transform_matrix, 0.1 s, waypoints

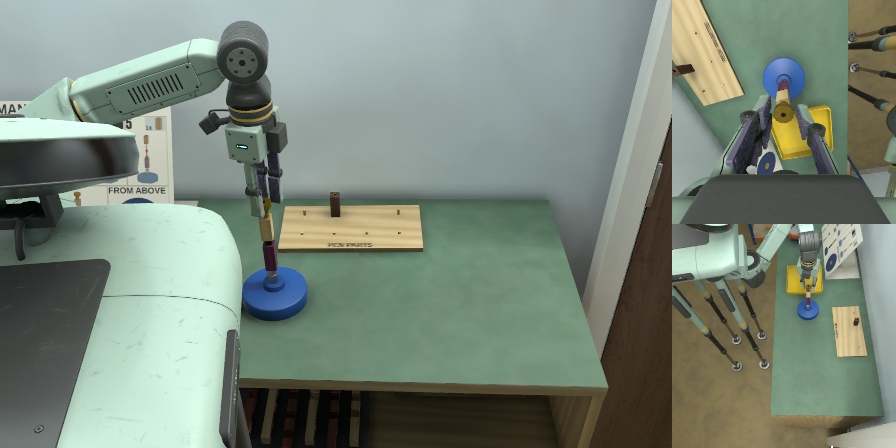R 495 -196 220, 0 0 -100, -92 38 0, 32. Base. Camera -387 -277 830, 80 -3 -61, -7 -100 -4
matrix: -0.383 -0.924 0.002 0.495 -0.924 0.383 0.000 -0.196 -0.001 -0.002 -1.000 0.220; gripper: 0.032
base: 0.000 0.000 0.000

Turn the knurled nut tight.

matrix: -0.386 -0.923 -0.002 0.496 -0.923 0.386 -0.005 -0.195 0.005 0.000 -1.000 0.220; gripper: 0.000
